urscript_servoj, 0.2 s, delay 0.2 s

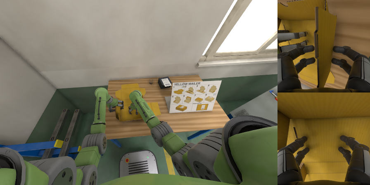R joints -21 0 42 48 35 -109 -34, 495 -33 17, 1 1 -100, 0 100 1, 87, tips 19 -51 146, 18 52 146, -18 51 147, -18 -52 146. L joints 0 -4 43 60 61 -123 -44, 512 122 77, 1 -30 -95, -1 95 -30, 42, tips 18 29 129, 18 -30 130, -18 -30 131, -18 29 130. Torso joints 805. Base. Head -7 53. Camera 101 -8 824, 60 -8 -80, -12 -99 0
servoj([-0.3736, 0.0008, 0.7296, 0.8455, 0.6125, -1.9012, -0.5904]) # right
rq_move(79) # right
set_thumb([0.019, -0.051, 0.146]) # right
set_index([0.018, 0.052, 0.146]) # right
set_middle([-0.018, 0.051, 0.147]) # right
set_ring([-0.018, -0.052, 0.146]) # right
servoj([0.0004, -0.0612, 0.7588, 1.0504, 1.0598, -2.1526, -0.7601]) # left
rq_move(169) # left
set_thumb([0.018, 0.029, 0.129]) # left
set_index([0.018, -0.030, 0.130]) # left
set_middle([-0.018, -0.030, 0.131]) # left
set_ring([-0.018, 0.029, 0.130]) # left
set_torso([0.805])
set_base([0.000, 0.000, 0.0000])
set_head([-0.1242, 0.9209])

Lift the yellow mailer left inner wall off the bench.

servoj([-0.3716, 0.0111, 0.6981, 0.8286, 0.6039, -1.8690, -0.6077]) # right
rq_move(108) # right
set_thumb([0.019, -0.052, 0.146]) # right
set_index([0.018, 0.044, 0.148]) # right
set_ring([-0.018, -0.037, 0.147]) # right
servoj([-0.0507, -0.0684, 0.8422, 1.0341, 1.0796, -2.2464, -0.6439]) # left
rq_move(170) # left
set_thumb([0.018, 0.028, 0.131]) # left
set_ring([-0.018, 0.030, 0.130]) # left
set_torso([0.804])
set_base([0.000, 0.000, 0.0004])
set_head([-0.1232, 0.9208])
